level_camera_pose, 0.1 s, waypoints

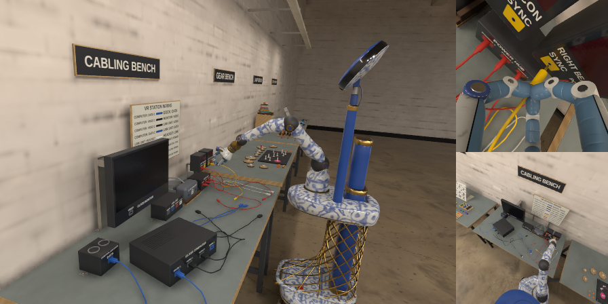R -56 538 1787, -64 73 22, 6 -23 97, 0, tips 0 -9 134, 5 3 131, -8 6 134. Base. Camera 702, 1 24 97, 100 -6 0
R486635697436573522506477597000t500500500i500500500m500500500 B500500500

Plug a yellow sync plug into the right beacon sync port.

R484635698435573521506477597026t500524478i475485470m529482465
